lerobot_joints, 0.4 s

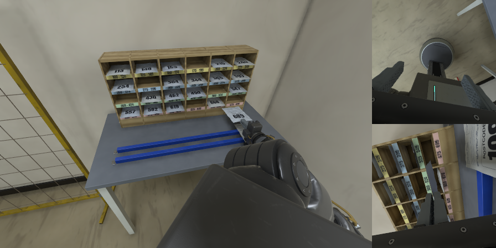R joints -44 18 60 108 -4 -6 136, 198 -779 895, 70 -71 -7, -5 5 -100, 4. L joints 162 20 -99 114 -72 68 -170, 300 119 1289, 0 0 -100, 0 -100 0, 110. Torso joints 694. Base. Head -57 39. Camera 97 -72 1401, 43 -65 -63, -83 -55 0
{"right_j1.pos": -43.9, "right_j2.pos": 18.4, "right_j3.pos": 59.7, "right_j4.pos": 107.6, "right_j5.pos": -3.9, "right_j6.pos": -6.4, "right_j7.pos": 135.8, "right_grip.pos": 3, "left_j1.pos": 161.7, "left_j2.pos": 20.3, "left_j3.pos": -99.5, "left_j4.pos": 114.1, "left_j5.pos": -72.1, "left_j6.pos": 67.6, "left_j7.pos": -170.3, "left_grip.pos": 100, "t1.pos": 694.1, "forward.pos": 0.0, "left.pos": 0.0, "turn_left.pos": 0.0, "pan.pos": -56.5, "tilt.pos": 38.9}

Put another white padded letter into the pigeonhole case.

{"right_j1.pos": -47.2, "right_j2.pos": 30.1, "right_j3.pos": 64.5, "right_j4.pos": 91.3, "right_j5.pos": -9.2, "right_j6.pos": 0.7, "right_j7.pos": 143.4, "right_grip.pos": 0, "left_j1.pos": 162.0, "left_j2.pos": 20.2, "left_j3.pos": -99.7, "left_j4.pos": 113.9, "left_j5.pos": -72.3, "left_j6.pos": 67.8, "left_j7.pos": -170.7, "left_grip.pos": 100, "t1.pos": 692.8, "forward.pos": 0.0, "left.pos": -0.2, "turn_left.pos": 0.0, "pan.pos": -56.5, "tilt.pos": 38.9}
